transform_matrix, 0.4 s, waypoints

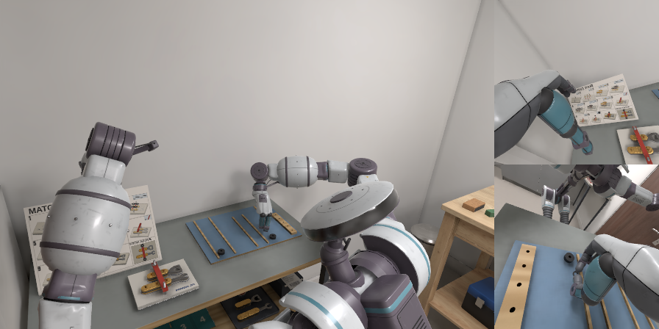R 652 -256 31, -2 2 -100, -74 67 2, 0, tips 24 43 133, 27 71 135, 9 55 84. L 659 397 449, 24 -8 -97, -97 -4 -24, 119, tips 22 14 152, 30 -130 154, 6 -130 154. Base. Camera -163 690 884, 64 -65 -40, -70 -71 3
right matrix: -0.674 -0.738 -0.017 0.652 -0.739 0.674 0.017 -0.256 -0.001 0.024 -1.000 0.031; gripper: 0.000; thumb: 0.024 0.043 0.133; index: 0.027 0.071 0.135; middle: 0.009 0.055 0.084
left matrix: 0.016 -0.970 0.242 0.659 -0.996 -0.037 -0.082 0.397 0.088 -0.239 -0.967 0.449; gripper: 0.119; thumb: 0.022 0.014 0.152; index: 0.030 -0.130 0.154; middle: 0.006 -0.130 0.154
base: 0.000 0.000 0.000

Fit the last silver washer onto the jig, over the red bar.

right matrix: -0.675 -0.738 -0.015 0.652 -0.738 0.675 0.016 -0.256 -0.001 0.022 -1.000 0.048; thumb: 0.024 0.044 0.132; index: 0.028 0.069 0.134; middle: 0.009 0.055 0.085
left matrix: 0.022 -0.972 0.235 0.659 -0.996 -0.041 -0.079 0.397 0.087 -0.233 -0.969 0.449
base: -0.001 0.000 0.000
